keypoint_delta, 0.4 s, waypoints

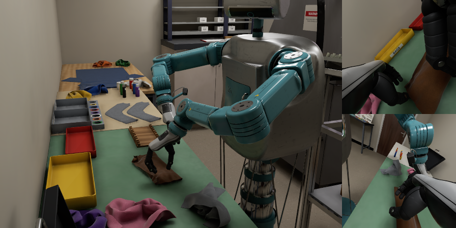R 20 478 1187, 23 97 0, -2 1 -100, 34, tips 15 23 124, 21 71 125, 4 71 125. L -34 527 1043, 5 100 1, 98 -5 19, 33, tips 15 -23 124, 21 -71 125, 4 -71 125. Base. Camera 589, 0 31 95, 100 0 0

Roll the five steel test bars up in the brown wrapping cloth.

R442495518488505497440508499t500500500i500499500 L500500500495500499504499501t500500500i500501500m500501500 B500500500
